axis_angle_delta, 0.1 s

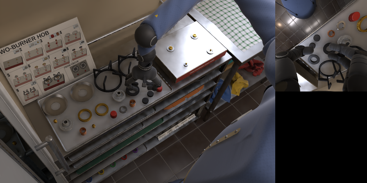R 593 -104 107, 0 0 -100, 77 63 0, 42, tips 0 -33 158, 15 31 160, -15 32 160. Base. Camera 143 457 1229, 34 -40 -85, -71 -70 4

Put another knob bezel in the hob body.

position: 0.6 3.8 -0.9; rotation: 0.00 0.04 -1.00 3.0; gripper: 4.2; thumb: 0.0 0.0 0.0; index: 0.0 0.0 0.0; middle: 0.0 0.0 0.0
base: 0.0 0.0 0.0
